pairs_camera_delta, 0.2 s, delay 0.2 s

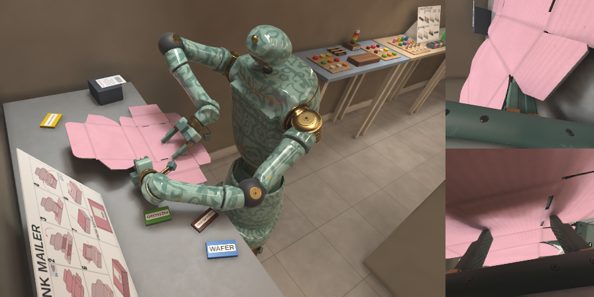R -206 -2 1090, -74 67 4, 53 62 -58, 89. L -304 60 993, -54 -28 79, 9 92 38, 0. Base. Camera 1636, 13 -73 -67

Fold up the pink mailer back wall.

R: position x=-2 y=+6 z=+7 rotation rx=+0.7 ry=+0.8 rz=-0.7 | L: position x=+33 y=-38 z=-14 rotation rx=+10.4 ry=-3.5 rz=+6.0 | base forward=+0 left=+0 turn_left=+0.0
